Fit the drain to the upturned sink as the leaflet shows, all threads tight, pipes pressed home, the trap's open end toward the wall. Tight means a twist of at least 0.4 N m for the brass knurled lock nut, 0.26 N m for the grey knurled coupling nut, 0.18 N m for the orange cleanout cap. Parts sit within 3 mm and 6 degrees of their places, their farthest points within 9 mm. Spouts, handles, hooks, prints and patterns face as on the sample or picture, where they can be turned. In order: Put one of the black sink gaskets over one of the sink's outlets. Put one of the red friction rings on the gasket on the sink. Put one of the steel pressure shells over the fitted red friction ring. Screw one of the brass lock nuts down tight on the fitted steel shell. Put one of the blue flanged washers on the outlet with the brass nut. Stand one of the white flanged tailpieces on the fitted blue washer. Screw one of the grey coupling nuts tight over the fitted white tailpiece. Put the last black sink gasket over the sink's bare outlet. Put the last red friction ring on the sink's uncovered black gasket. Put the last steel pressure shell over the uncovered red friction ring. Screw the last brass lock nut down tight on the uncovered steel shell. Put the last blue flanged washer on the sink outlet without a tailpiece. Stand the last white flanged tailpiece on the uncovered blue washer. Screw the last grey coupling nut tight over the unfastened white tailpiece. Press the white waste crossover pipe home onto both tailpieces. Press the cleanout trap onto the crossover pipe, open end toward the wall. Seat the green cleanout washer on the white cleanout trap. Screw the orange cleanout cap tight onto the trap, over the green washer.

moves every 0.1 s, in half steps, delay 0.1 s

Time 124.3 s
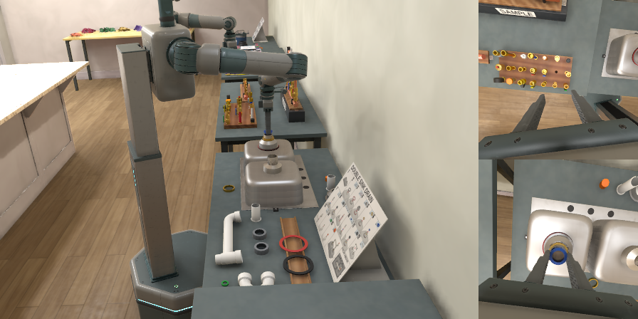C525 R533693754500600499499499400043e556594678 L487640872500600500525500403067e403566880

hold
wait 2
R497504497
R497512497
R497516497
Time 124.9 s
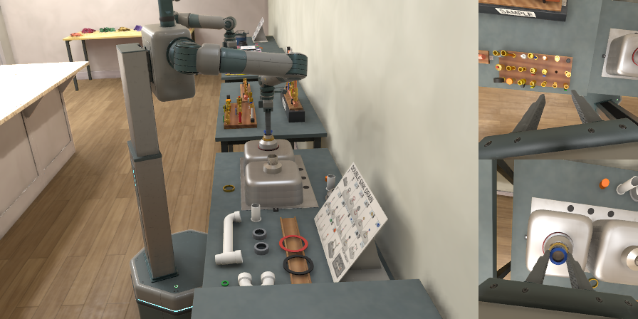C525 R533693754500600499499499400043e556594678 L487640872500600500525500403067e403566880

R500516497
R500510497
hold
hold
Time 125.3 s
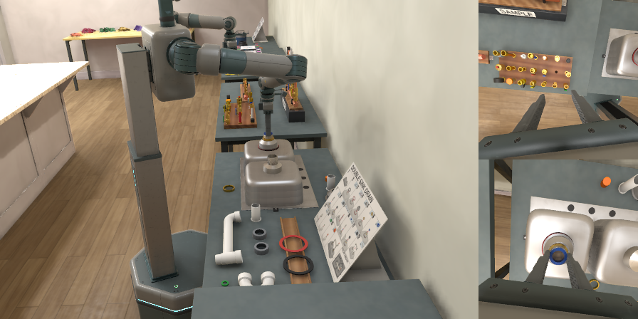C525 R533696754500600499499499400043e555596679 L487640872500600500525500403067e403566880

R497500497
hold
R497500497500498500512
hold
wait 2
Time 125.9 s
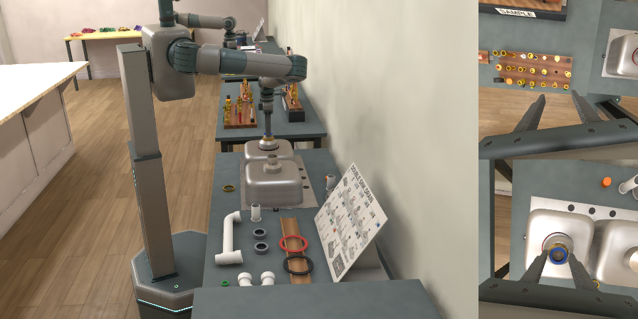C525 R533696754501600500500500400055e555596679 L487640872500600500525500403067e403566880

R500490497
R500474497
R512458486
R531446469
